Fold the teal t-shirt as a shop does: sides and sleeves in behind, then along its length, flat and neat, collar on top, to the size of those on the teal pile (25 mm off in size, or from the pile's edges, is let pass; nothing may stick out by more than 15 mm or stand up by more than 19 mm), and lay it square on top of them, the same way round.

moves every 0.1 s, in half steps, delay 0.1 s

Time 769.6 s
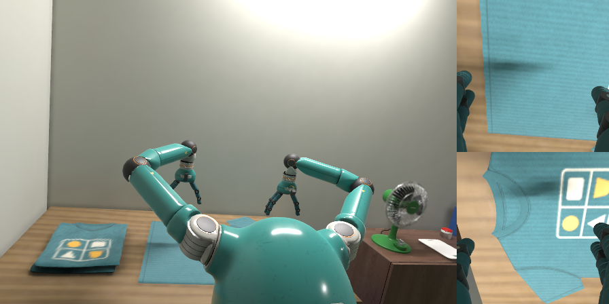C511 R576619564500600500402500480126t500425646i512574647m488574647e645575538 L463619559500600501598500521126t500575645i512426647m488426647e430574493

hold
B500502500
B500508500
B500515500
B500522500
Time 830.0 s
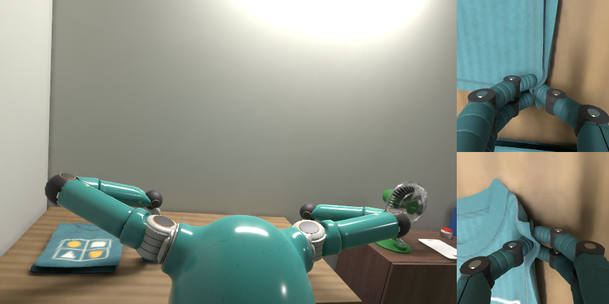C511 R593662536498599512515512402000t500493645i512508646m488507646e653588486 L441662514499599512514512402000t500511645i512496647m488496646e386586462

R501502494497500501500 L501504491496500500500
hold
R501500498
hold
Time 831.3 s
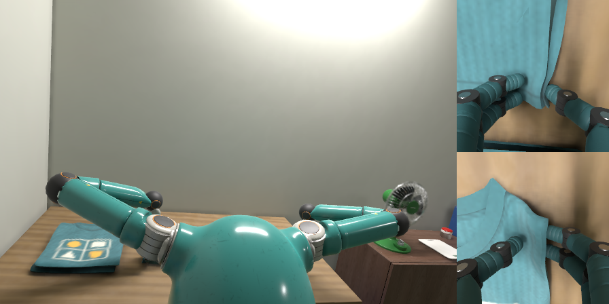C511 R592662535499600509514509401037t500473645i512528646m488526646e653588488 L442662513499600510514510402038t500530645i512476647m488474647e386586462

R500500496t500496500m500504500 L500500496i500493500m500495500
R500500496497500501500 L500500496498500499500
R501500494496500500500 L501500494497500498500t500499500
R501500494 L501500494496500500500
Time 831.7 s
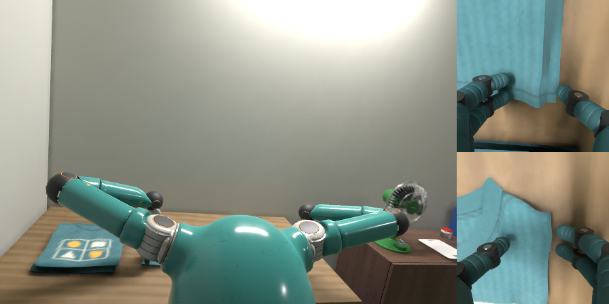C511 R592662534499600508514508401050t500466645i512533646m488533646e653588487 L442662512499600508515508401051t500535645i512467647m488467647e386586462

R501500494498500499500 L501500494496500500500
R501500494496500500500 L501498494
R501500494 L500498493497500501500
R501498494498500499500
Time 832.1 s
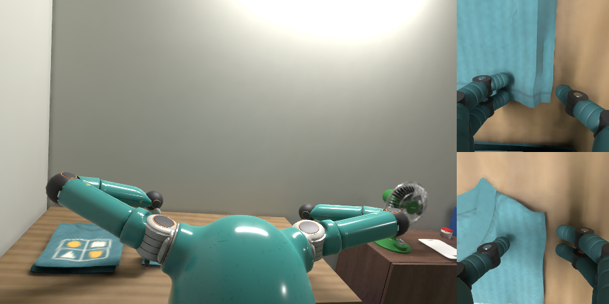C511 R593662533499600505514505401050t500466645i512533646m488533646e653588487 L442662510499600505515505401050t500534645i512467647m488467647e386586462

R500498496498500499500 L502500497498500499500
L501500498498500499500
R500500500
L500500500
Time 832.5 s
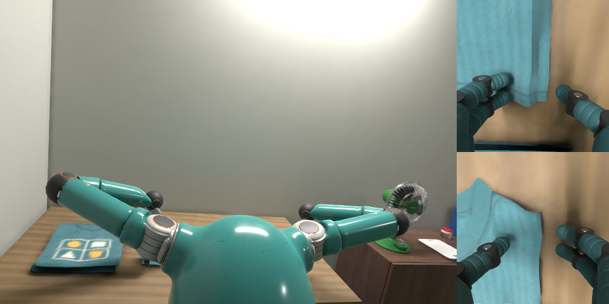C511 R593662532500600504514504401050t500466645i512533646m488533646e653588487 L442662510499600504515504401050t500534645i512467647m488467647e386586462

hold
R500498500 L500498500
R500490500 L500488500
R497480501 L502478501
R495474501 L504474505
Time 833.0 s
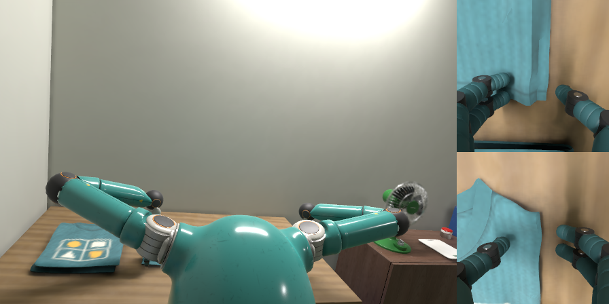C511 R593661532500600504514504401050t500466645i512533646m488533646e653588487 L442661510499600504515504401050t500534645i512467647m488467647e386586462

R493472500498502499500 L507472509
R490470501498508499500 L509470512498492499500
R486468501500518500500 L513468517500482500500
R479468499500524500500 L517468522500476500500
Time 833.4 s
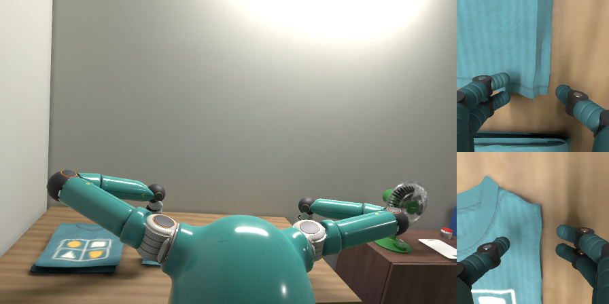C511 R591654532500600503510503401050t500466645i512533646m488533646e652587489 L444654512500600504519504402050t500534645i512467647m488467647e387584464

R475468499499528502500 L522466527498472499500
R470468499499530502500 L527468532498470499500e522484545
R466468499500532500500 L532468537499468502500e524478549
R460470497498532499500 L537470543500468500500
